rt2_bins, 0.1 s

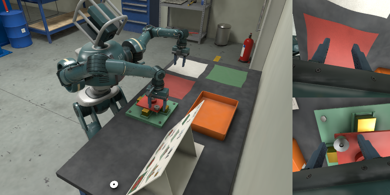R 404 84 81, 2 -1 -100, -88 -47 -1, 70. L 182 506 112, 3 -7 -100, 94 34 0, 50. Base. Camera 1071 -571 819, -61 53 -58, 66 75 -1

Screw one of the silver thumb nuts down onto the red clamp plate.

0 128 128 128 126 128 173 93 128 128 128 128 128 128 139 128 128 128
